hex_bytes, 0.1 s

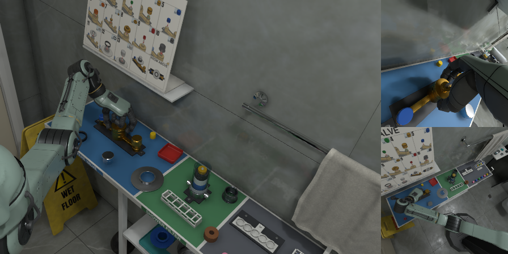R -164 927 1070, 3 100 0, 99 -3 -17, 56, tips 11 17 148, 33 91 150, 8 92 150, -13 50 69. Camera 988, 8 64 76, 99 -12 0

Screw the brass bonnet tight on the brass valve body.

80080080080080080062C8167F48077FE80F8008008128008007FD81E
